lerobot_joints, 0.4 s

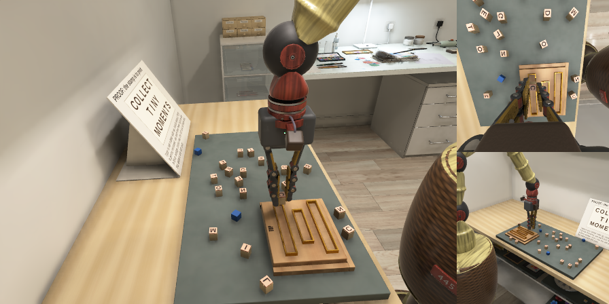R joints 28 7 33 105 0 36 83, 451 -219 98, -1 0 -100, -94 35 1, 15. Torso joints 172. Camera 703 157 472, -30 -80 -53, -93 38 -5
{"j1.pos": 27.6, "j2.pos": 6.5, "j3.pos": 33.4, "j4.pos": 104.8, "j5.pos": -0.2, "j6.pos": 35.5, "j7.pos": 83.3, "grip.pos": 11, "t1.pos": 172.3}

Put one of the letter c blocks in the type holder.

{"j1.pos": 28.0, "j2.pos": 7.3, "j3.pos": 33.9, "j4.pos": 104.6, "j5.pos": -0.4, "j6.pos": 34.3, "j7.pos": 83.2, "grip.pos": 0, "t1.pos": 172.3}
